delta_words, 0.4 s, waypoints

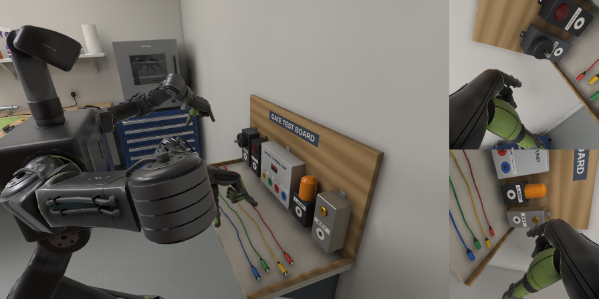R 14 402 487, 39 77 -52, 82 -4 56, 72, tips 15 -12 123, 15 106 124, 6 44 74, -10 40 66, -21 39 60. L -118 331 1012, -15 89 44, -95 0 -32, 72, tips 15 12 123, 15 -106 124, 6 -44 74, -10 -40 66, -21 -39 60. Base. Camera 585, -2 42 91, 100 4 0

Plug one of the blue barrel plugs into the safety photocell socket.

R right 15 down 51 near 18 tipnear 4 ccw 2 tipright 2 close 19t500514501i500485501m500500501r500500500l501499500 L left 2 down 77 near 17 tipaway 8 tipleft 2 close 19t500486501i500515501m500500501r500500500l500500500 B500500500
